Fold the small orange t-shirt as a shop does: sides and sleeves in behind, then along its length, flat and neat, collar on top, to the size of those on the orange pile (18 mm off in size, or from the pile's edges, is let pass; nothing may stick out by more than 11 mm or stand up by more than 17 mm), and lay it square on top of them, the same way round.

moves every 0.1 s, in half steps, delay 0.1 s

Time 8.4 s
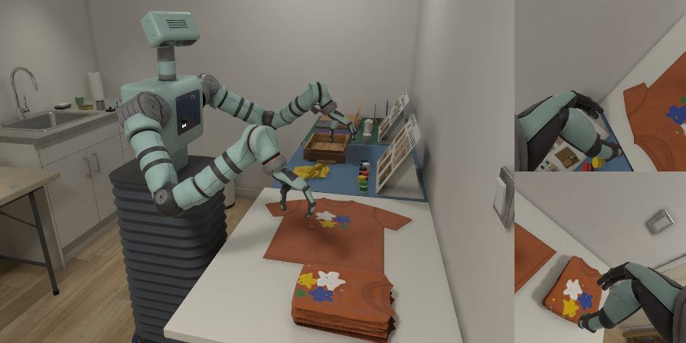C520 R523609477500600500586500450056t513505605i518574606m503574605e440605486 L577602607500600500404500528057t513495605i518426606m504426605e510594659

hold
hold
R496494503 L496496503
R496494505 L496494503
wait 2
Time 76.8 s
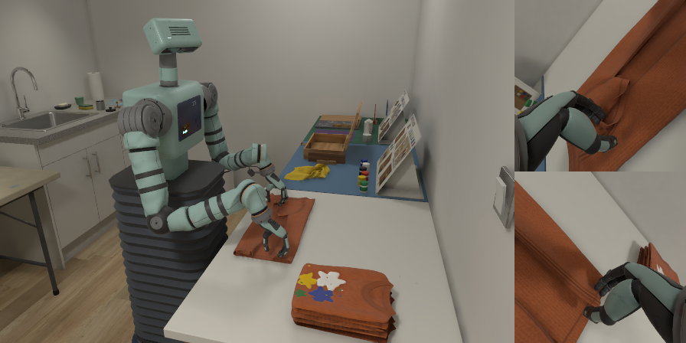C520 R509663513484599505594517471029t513518604i518560605m503560606e423635516 L512662601483598505406482529031t513483604i518439605m504439605e456638662

R484498506 L482498505
R487498505 L482498505
R488498503 L484498506
R488498503 L485498504
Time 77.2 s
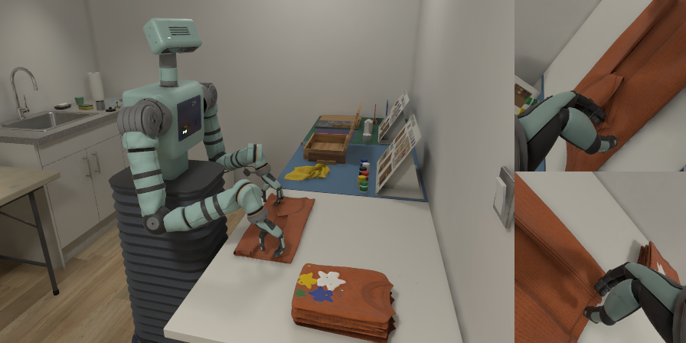C520 R506663514484599505594517471029t513518604i518560605m503560606e420636517 L509662602483598505406482529031t513483604i518439605m504439605e453638663

R487498505 L485498504
R489498506 L485498504
R489498504 L488496503
L492496503
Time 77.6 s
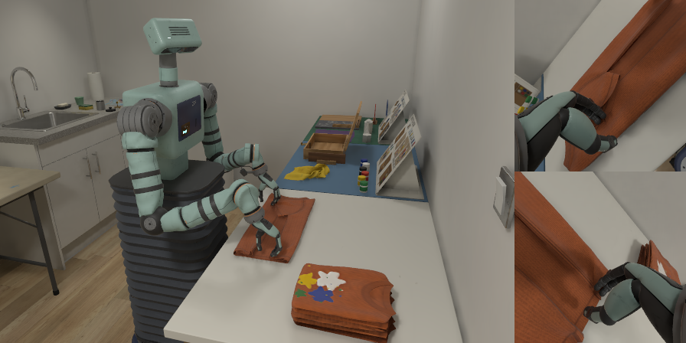C520 R503663515484599505594517471029t513518604i518560605m503560606e418636518 L506662603483598505406482529031t513483604i518439605m504439605e450638664

L496498503
hold
hold
hold
R497482501501496498500t500497500i500503500m500503499 L500484500499502497500t500502500i500498500m500497500
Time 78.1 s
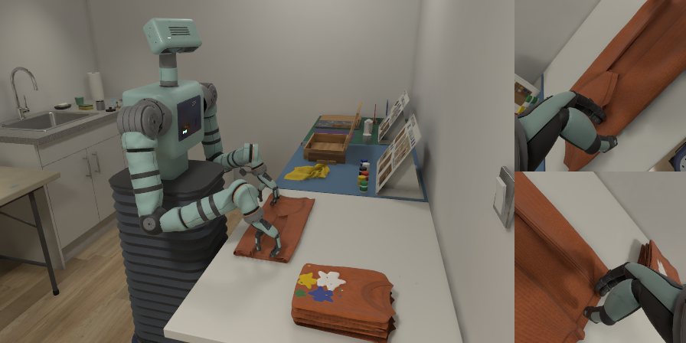C520 R503663515484599505594517471029t513518604i518560605m503560606e418636518 L505662603483598505406482529031t513483604i518439605m504439605e449638664

R496470500499494497500t500495500i500505500m500505499 L501472498500504496500t500504500i500496500m500496500
R496466498498492495500m500505500 L502468496498506495500m500496500
R496466498500492496500 L504466497498506495500
R494466499500492496500 L504466495498506495500e515500496
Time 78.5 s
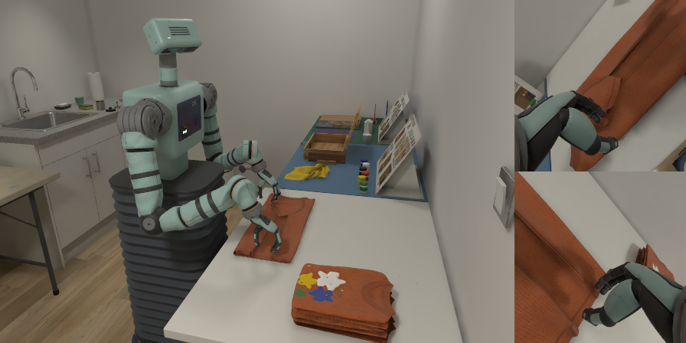C520 R503658514486599504596515475037t513515604i518564605m503564605e417636517 L506657602486599505406485532038t513486604i518435606m504435605e450638663

R494466499498492495500 L505466494498506495500e527496504
R494466499498492495500 L505466494498506495500e534494507
R493464501500490496500 L508464493498506495500e529494500
R491464500500490496500 L509464491498506495500e521498492
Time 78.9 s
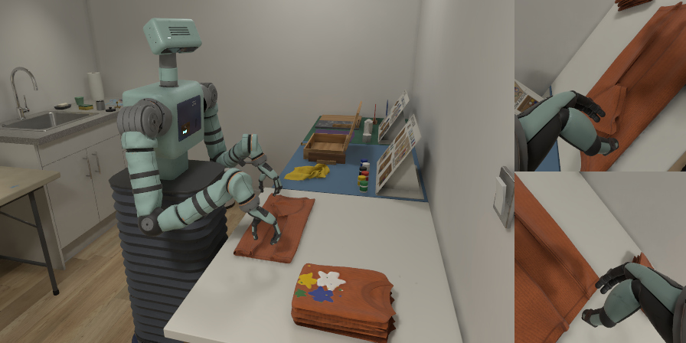C520 R502652514489599502597511480039t513514604i518565605m503565605e417636515 L507651601489599504407489536039t513487604i518435605m504434605e455638664

R491466500499488493500 L508466488496508494500
R489466499500480496500 L510466483498516495500
R488466501500472496500 L513464477497524496500
R486466502502468496500 L515464467496528498500
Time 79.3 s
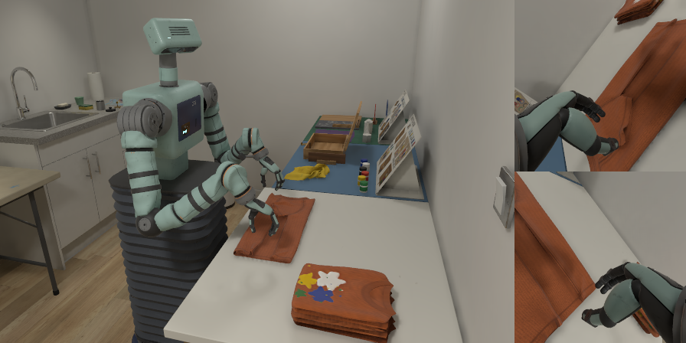C520 R500644514493600501599507492039t513514604i518565605m503565605e417634512 L510643598494600503410494544039t513487604i518435605m504434605e460637661

R482464500501466498500 L515464458498530499500
R481464502501466498500 L516462448499532497500e562480472
R479464503502464496500 L517462440497532496500e578468484
R479466503502464496500 L517466435496532498500e574466479
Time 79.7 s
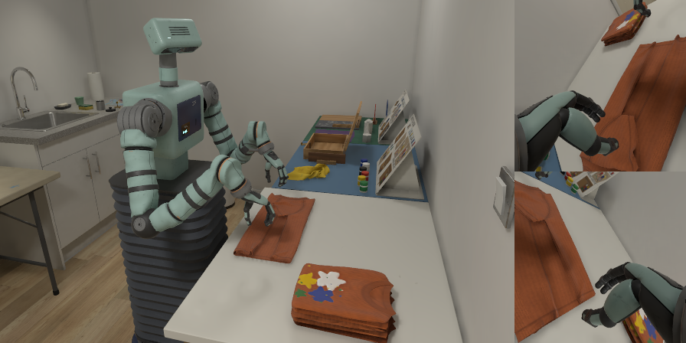C520 R497637514496600500598504517039t513514604i518565605m503565605e416631505 L514635589497600503423495563039t513487604i518435605m504434605e472634656

R478470505502464496500 L516470432496532498500
R480476506502462496500 L513476431495532497500
R480480506502464496500e499488479 L511480430495532497500e549466470
R483486508501466498500e501490485 L509488434496532498500e554460479
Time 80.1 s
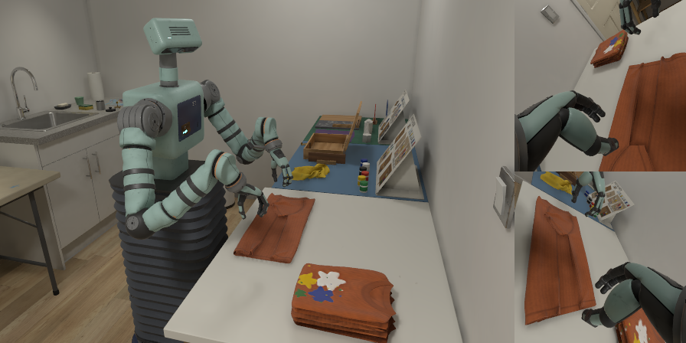C520 R493631515499600500590501544039t513514604i518565605m503565605e414628497 L518629573499600502440498580039t513487604i518435605m504434605e486626649

R488492507500466500500e503490484 L507494437498532499500e541466475
R489494508500468500500 L506498439498532499500e532468469
R490494511500472500500 L502498439498532499500e535462472
R491494509500474500500 L501498441498530499500e535458472
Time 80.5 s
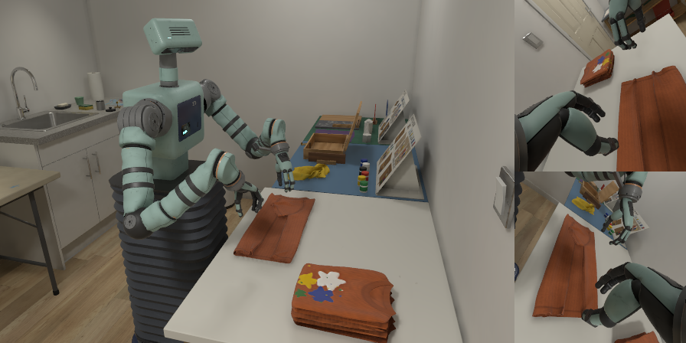C520 R490629516500600500575500566039t513514604i518565605m503565605e414625494 L520628559500600501462499593039t513487604i518435605m504434605e496618642

R493494510502474501500 L500498443497528501500e536454470
R494494513500474500500 L498498444497526501500e532452469
R495496511500476500500 L498498448498524499500e525454465
R495496511500478500500 L497498450498524499500e520458463
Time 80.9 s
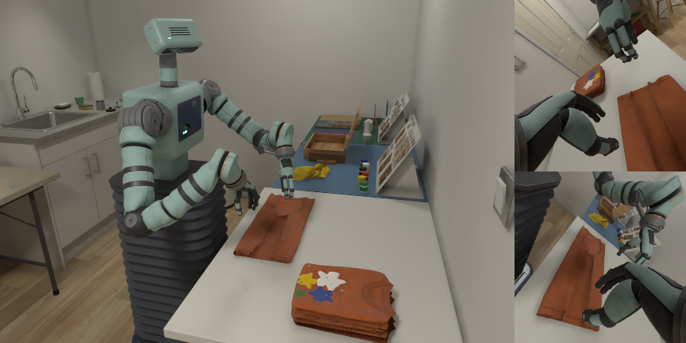C520 R488628518500600500560500580039t513514604i518565605m503565605e416623491 L521628545500600501483499599039t513487604i518435605m504434605e504608635

R495496511500478500500 L496498452498522499500e514460460
R497496512500480500500 L497496454497520501500
R498496510500482500500 L495496458497520501500
R498496510500482500500 L494498460498518499500
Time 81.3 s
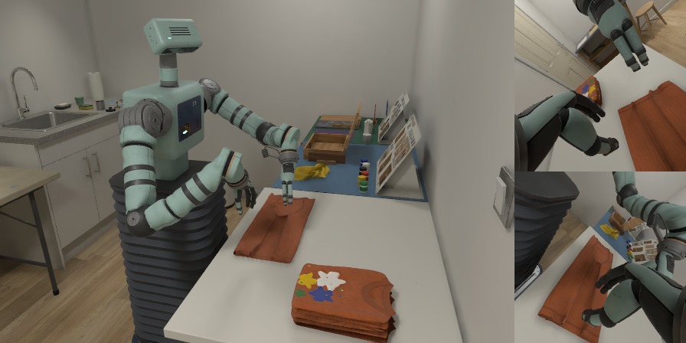C520 R488628520500600500546500589039t513514604i518565605m503565605e418621489 L521628534500600501500499600039t513487604i518435605m504434605e507599626

R498496510500484500500 L494498462500518500500
R498496510500484500500 L494496462500518500500
R498496510500484500500 L495496464498514499500
L496496480498508499500
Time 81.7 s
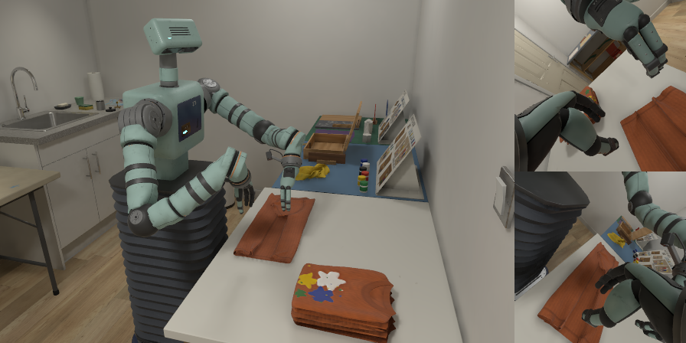C520 R487628521500600500534500594039t513514604i518565605m503565605e421620488 L520629524500600501515499599039t513487604i518435605m504434605e504594616

R500498504
hold
R498496504
hold
